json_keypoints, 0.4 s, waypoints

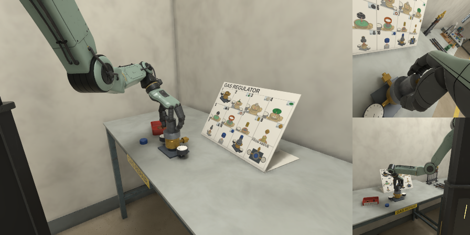R 318 462 926, -1 0 -100, 83 -56 0, 57, tips 19 18 149, 31 94 150, 8 95 150, -13 48 79. Base. Camera 365 -385 1235, -3 95 -31, 100 1 -6
{"arm": {"points": [318.8, 462.1, 1046.1, 286.2, 483.5, 926.2, 349.7, 440.0, 925.9], "thumb": [19.2, 18.2, 148.5], "index": [31.1, 94.0, 149.9], "middle": [7.6, 94.7, 149.8], "ring": [-13.3, 48.0, 78.6]}, "base": [0.0, 0.0, 0.000]}

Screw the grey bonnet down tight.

{"arm": {"points": [319.4, 461.7, 1045.0, 280.6, 458.7, 925.3, 356.9, 464.0, 924.8], "thumb": [19.3, 18.4, 148.6], "index": [31.1, 94.1, 149.9], "middle": [8.6, 93.9, 149.7], "ring": [-13.3, 48.1, 79.8]}, "base": [0.1, 0.0, 0.000]}
